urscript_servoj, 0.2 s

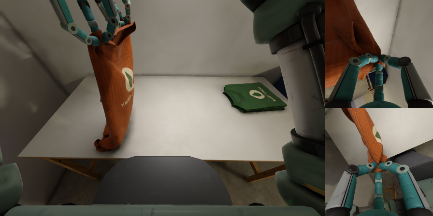R joints 131 -9 -72 69 -118 134 6, 386 144 1310, 26 9 -96, -82 -50 -27, 5, tips 0 -12 145, 8 3 142, -10 5 143. L joints 126 27 -91 65 -103 105 35, 612 144 1300, 39 -29 -87, 85 48 22, 2, tips 0 10 144, 8 -4 143, -7 -4 143. Torso joints 355. Base. Head 0 48. Camera 105 2 1388, 67 0 -75, 0 -100 0
servoj([2.2929, -0.1525, -1.2589, 1.2063, -2.0679, 2.3341, 0.1115]) # right
rq_move(246) # right
set_thumb([0.000, -0.012, 0.145]) # right
set_index([0.008, 0.003, 0.142]) # right
set_middle([-0.010, 0.005, 0.143]) # right
servoj([2.1904, 0.4738, -1.5954, 1.1311, -1.7908, 1.8404, 0.6172]) # left
rq_move(251) # left
set_thumb([0.000, 0.010, 0.144]) # left
set_index([0.008, -0.004, 0.143]) # left
set_middle([-0.007, -0.004, 0.143]) # left
set_torso([0.355])
set_base([0.000, 0.000, 0.0000])
set_head([0.0008, 0.8365])

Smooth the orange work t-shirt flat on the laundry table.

rq_move(242) # right
set_thumb([0.000, 0.006, 0.133]) # right
set_index([-0.012, -0.007, 0.128]) # right
set_middle([0.013, -0.007, 0.127]) # right
rq_move(238) # left
set_thumb([0.000, -0.007, 0.134]) # left
set_index([-0.014, 0.007, 0.127]) # left
set_middle([0.014, 0.008, 0.127]) # left
set_base([0.000, 0.000, -0.0001])
set_head([-0.0008, 0.8359])
